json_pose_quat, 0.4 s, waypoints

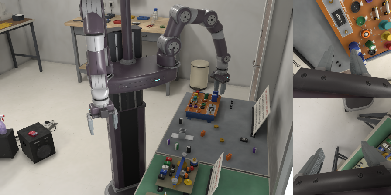R 319 -260 245, 0 0 -100, 0 100 0, 94. L 69 545 136, -1 0 -100, -99 -13 1, 41. Base. Camera 1322 -489 938, -81 35 -47, 40 91 -1
{"right": {"position": [0.319, -0.260, 0.245], "rotation": [0.000, 0.000, -1.000, 0.000], "gripper": 0.094}, "left": {"position": [0.069, 0.545, 0.136], "rotation": [0.001, 0.753, -0.658, -0.005], "gripper": 0.041}, "base": [0.000, 0.000, 0.000]}

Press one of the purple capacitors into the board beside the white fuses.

{"right": {"position": [0.320, -0.260, 0.245], "rotation": [0.001, 0.000, -1.000, 0.000]}, "left": {"position": [0.225, 0.513, 0.133], "rotation": [0.001, 0.800, -0.600, -0.001]}}
